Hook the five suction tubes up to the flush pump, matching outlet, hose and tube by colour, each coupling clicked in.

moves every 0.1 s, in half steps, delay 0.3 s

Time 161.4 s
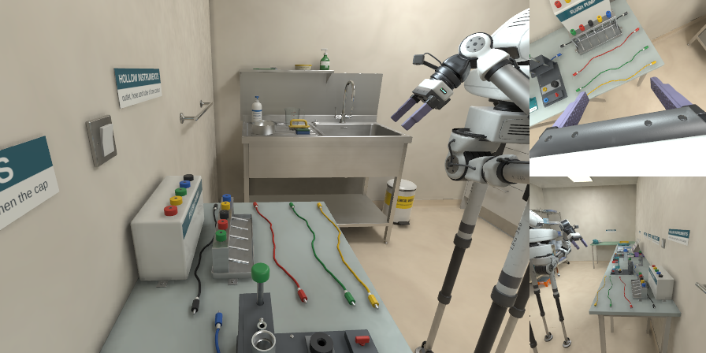C520 R594529446438577512518499598110e667545383

hold
R500496500
R500484500e500484500
R500468500e500468500
R500452500e500454500
R500446500e498450501
R500452500e498454501
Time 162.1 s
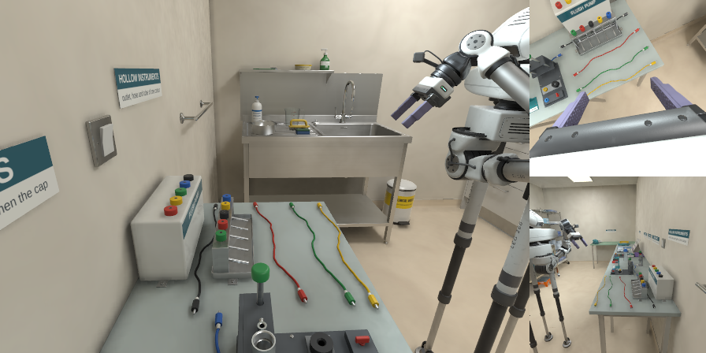C520 R593527446438577512518499598110e667543383

R500460500e500460500
R500462500e500462500
R500462500e500462500
R500462500e500462500
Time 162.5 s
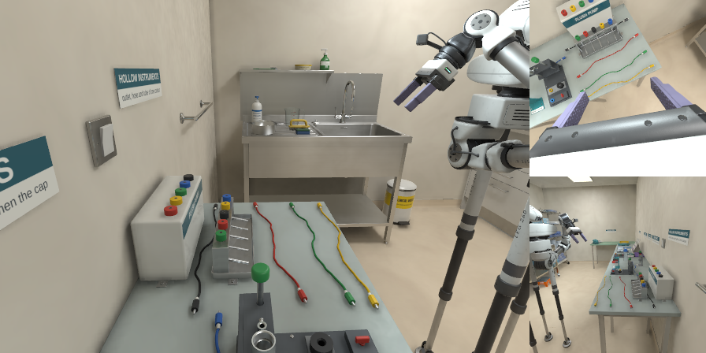C520 R594516446438577512518499598110e666533383

R500462500e500462500
R500464500e500462500
R500472500e503468497
hold
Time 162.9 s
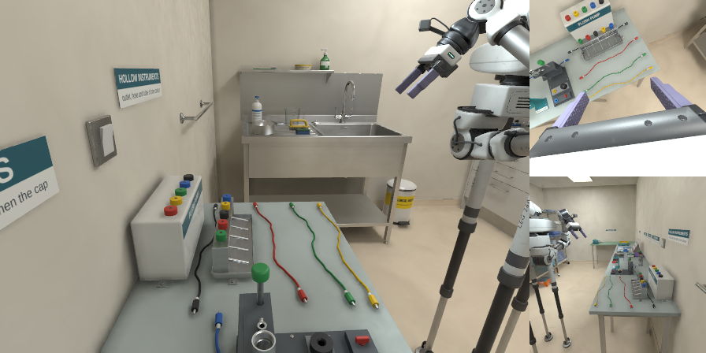C520 R594508446438577512518499598110e666525383

hold
hold
hold
hold
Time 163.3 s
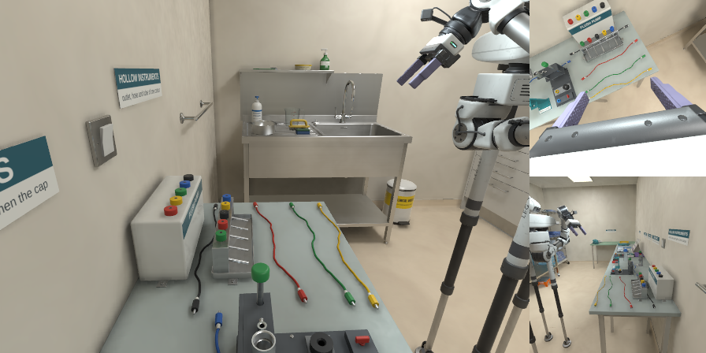C520 R594504446438577512518499598110e667519383

R497494510510506503500
R492490521519512508500
R487484531530520513500
R484478539539526516495e463572491
R486472542545528517500e460580494
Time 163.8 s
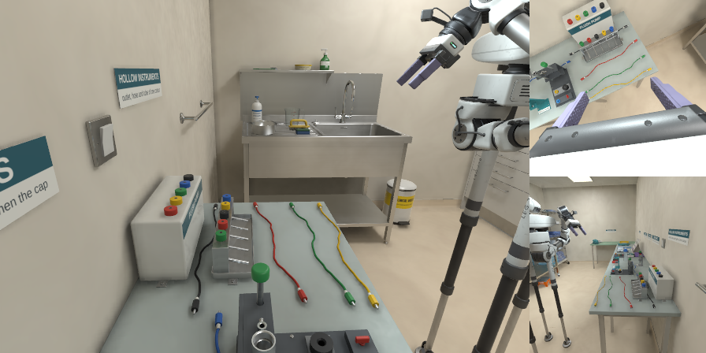C520 R593504446438577515519497598110e666521383

R489470538545526516492
R492466535545526516500
R493464531547526516500e455584510
R494460527548524514500e456580514
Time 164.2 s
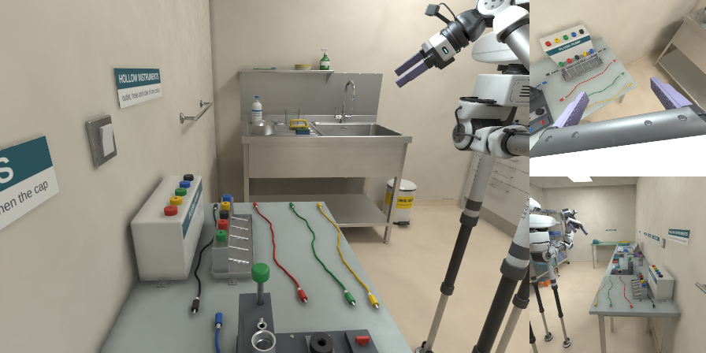C520 R591500452435565539534479592110e659534381

R496460522548524514495e456576521
R497458516549524512500
R498458508549522512500
R498458501549520510500
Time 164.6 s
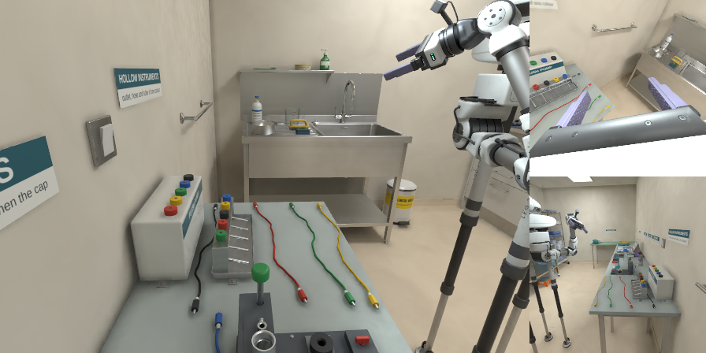C520 R589493459439539568553456573102e649550383

R495460496550520508495e462574537
R493460489552520507500e465572542
R492462483553520505500e466572546
R488466478553518503500e466570551
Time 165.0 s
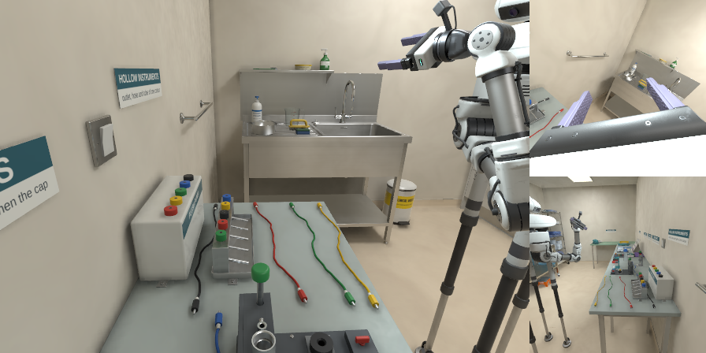C520 R588483462451503587569441541097e640567389

R485470473551516503495e470566552
R481474467552516501500e473564557
R478478462552516499500e476562560
R475484459553516497500e480560561
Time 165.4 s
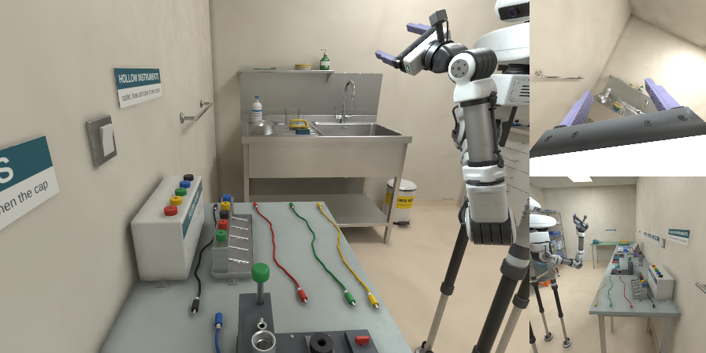C520 R586476458464467587575435507092e632581398

R469490456553514497495e482556561
R464498452554514495500
R460504451552514492500
R456510452553512491500e484548577
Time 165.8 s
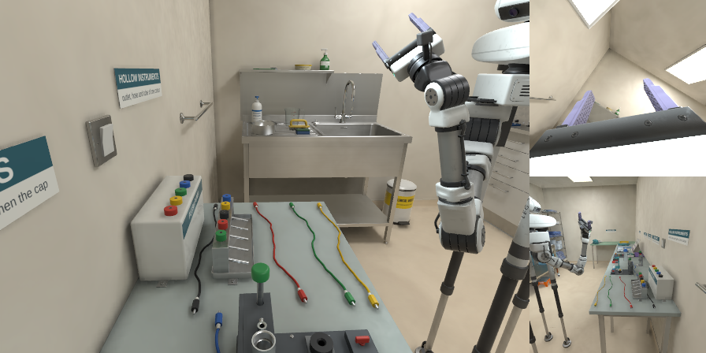C520 R582471450473437573574439474087e627594409

R452516452553512489495e485544579
R448524451552512486500e487542580
R445530453552510486497e488536584
R443536454552510486500e487532588
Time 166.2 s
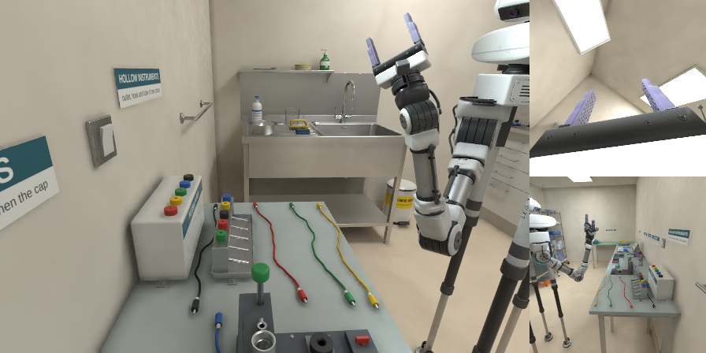C520 R575472441476417551569449449082e623604424

R442540458552510486500e490526585
R440546462553510484500e492522583
R444546465553510484495e490516585
R445548467552508486500
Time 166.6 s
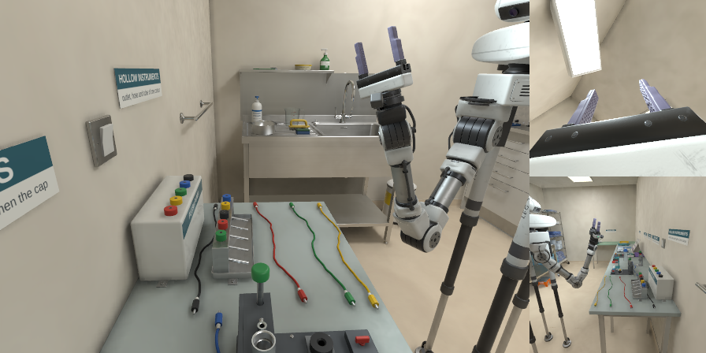C520 R563478430470406515559470425074e621612441

R448548470552508486500
R452548473554508487500
R459546477553508489495
R463544483555508491500
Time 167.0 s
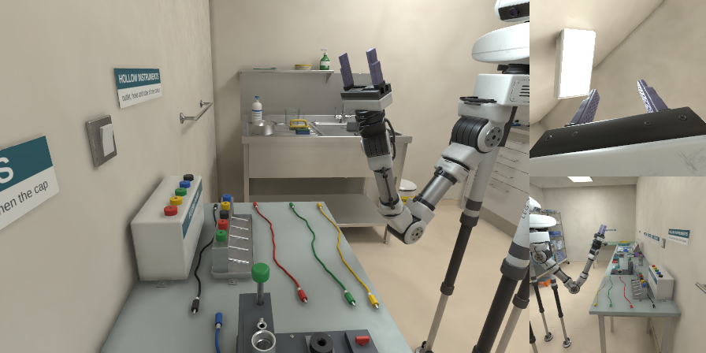C520 R551488422461410482552495415069e618616458

R469542485554508493500
R474540488556506496500
R480540490555506497495
R482542497555508497500
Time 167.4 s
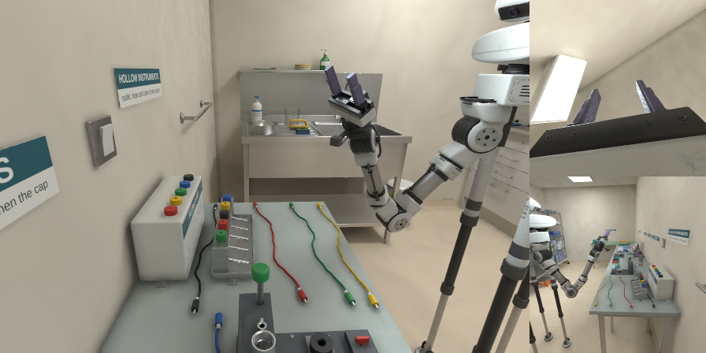C520 R542498417453426453547524415064e615614475

R485544500554508499500e483466564
R488546507554506499500
R488550513556506500495
R489552517555508497500
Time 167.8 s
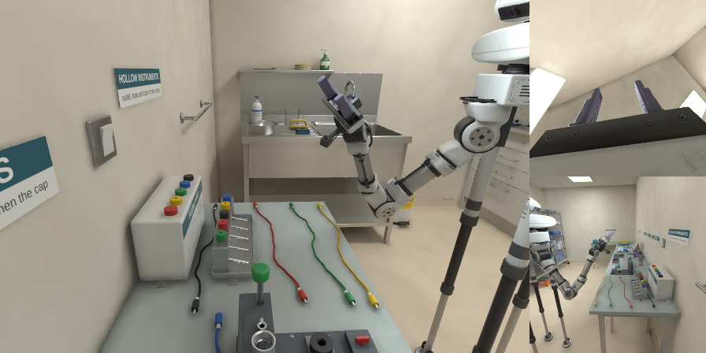C520 R537507415448450431543555428059e611609489

R489556522555508497500
R492560529555508497500
R493562538555508497495
R493564546554508495500
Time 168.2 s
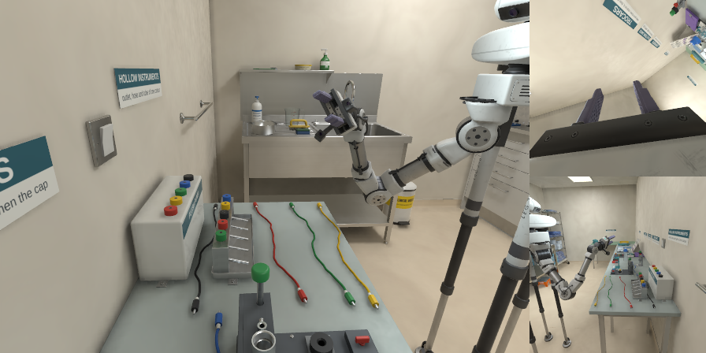C520 R535516417446476420540576449054e608602502

R495564553554508493497
R496566562554508493500
R499568568555510491500
R500568577553510489500e514454558
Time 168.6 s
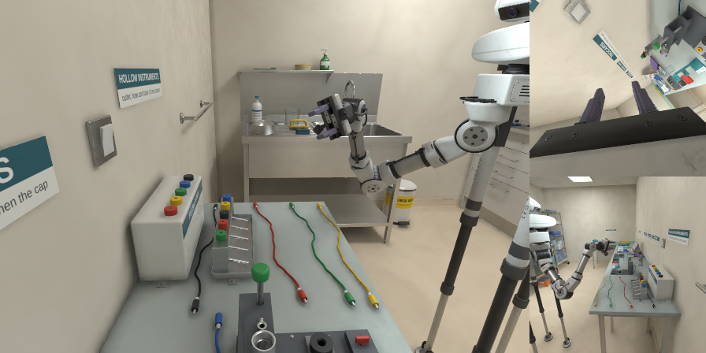C520 R533530425440512421539591484049e608594512

R504566585553510489495
R508564594552510486500
R512560601553512484500
R518556608551512484500
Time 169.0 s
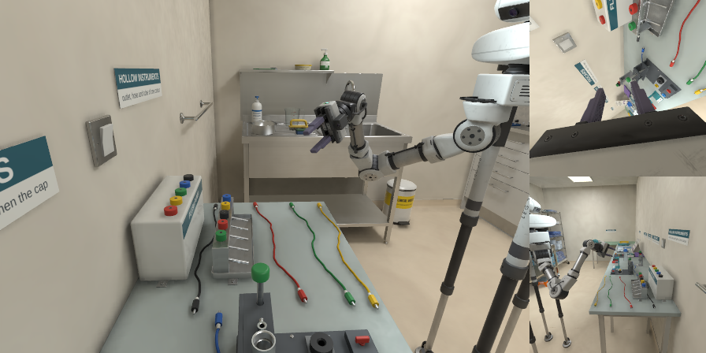C520 R532545440437543436544588517046e609586524

R523550611549512481495
R529544613547512481500
R533538614546514480500e539440551
R537532613544514478500e554406566
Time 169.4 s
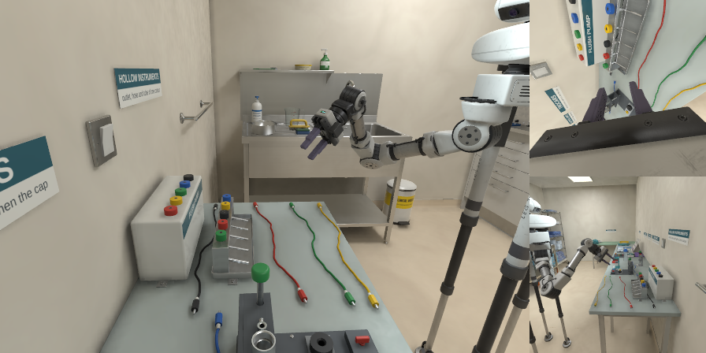C520 R534557461438569462554572543041e615577535

R544526613544514478495e563376569
R550518615542514477500e567368557
R553512611538514476500e567374543
R558506609536514475500e567372528
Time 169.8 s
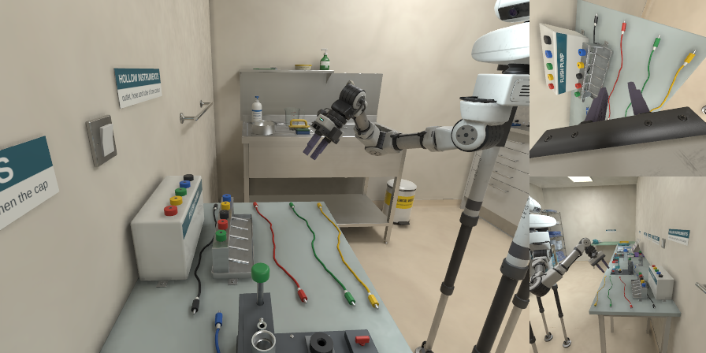C520 R540566485446584493567547558036e623564546

R559502605534516477495e561380514
R552498584529514479500e549400504
R539496559519510485500e535420496
R520496531511504491500
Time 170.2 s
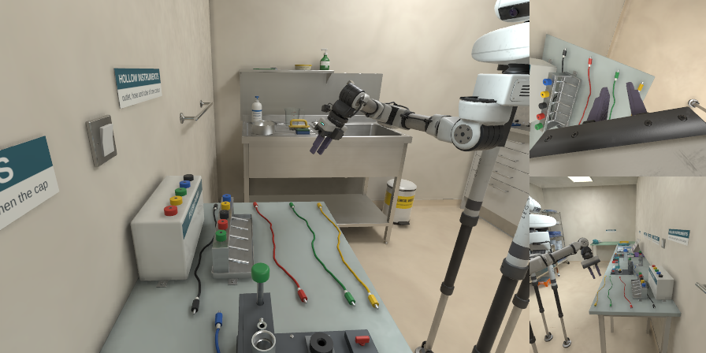C520 R551569509461589523578518560031e637538556

hold
hold
hold
R500500500
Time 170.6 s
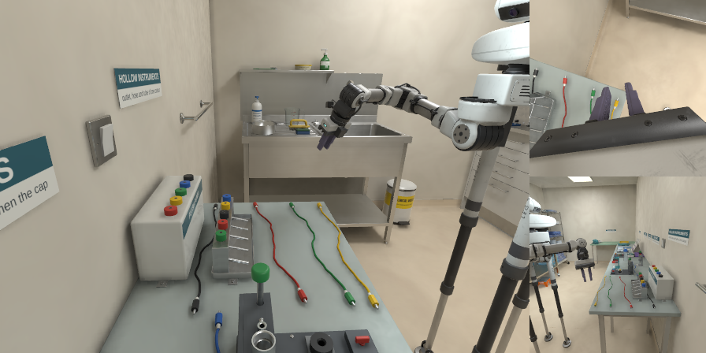C520 R559568522473588540583500555026e645521556

hold
B501503502
B504509506
B507515511
B510522516
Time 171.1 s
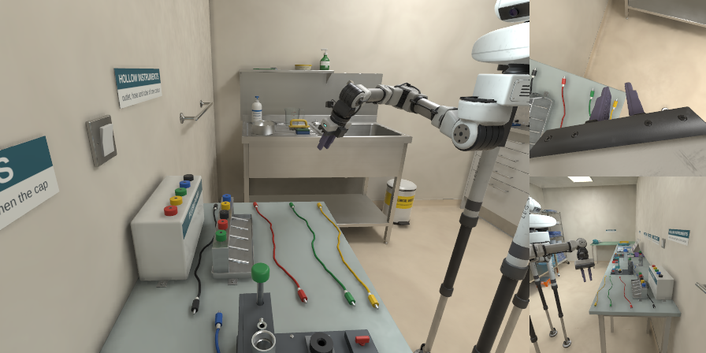C520 R559568523474588540583500555026e645521556

B513527520
B515532523
B516536526
B518540528
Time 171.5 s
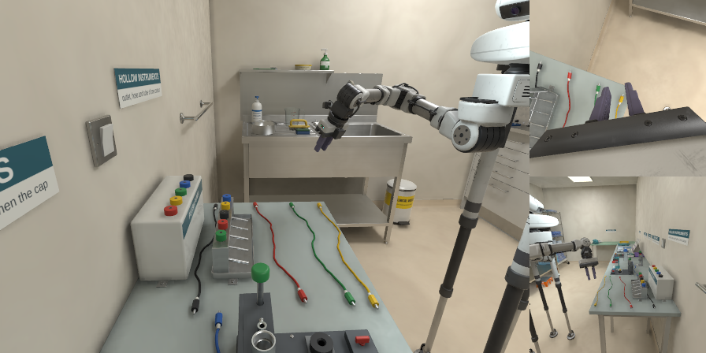C520 R554568513472588539582500558026e639521549

R501500498 B519542530
B519544531
B519544532
B519544531
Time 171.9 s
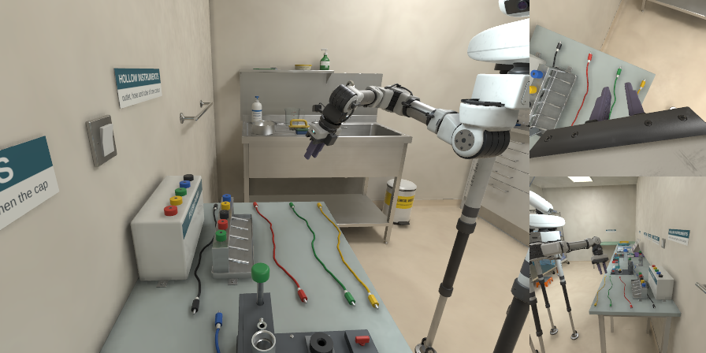C520 R540568488470588537577500563026e622521529

B519542530
B518539528
B516535526
B514531522
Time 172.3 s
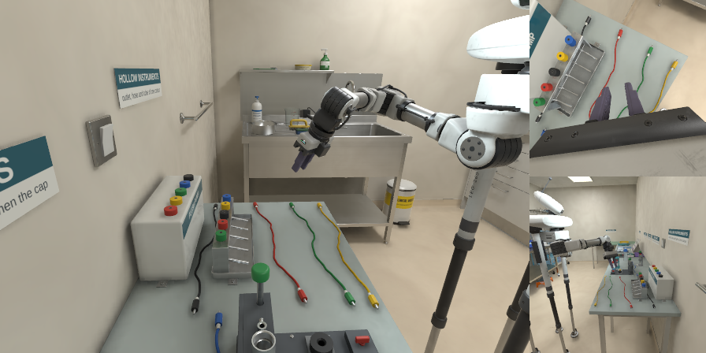C520 R528568458467588535572500569026e604521504

B512527519
B509521515
B506515511
B504508506
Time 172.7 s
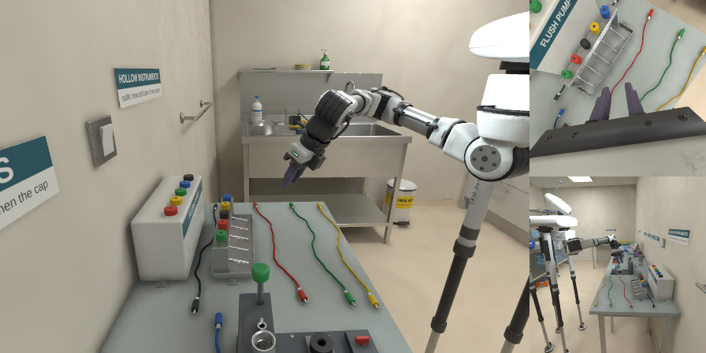C520 R517568426464588532566500575026e591521481

hold
hold
hold
hold
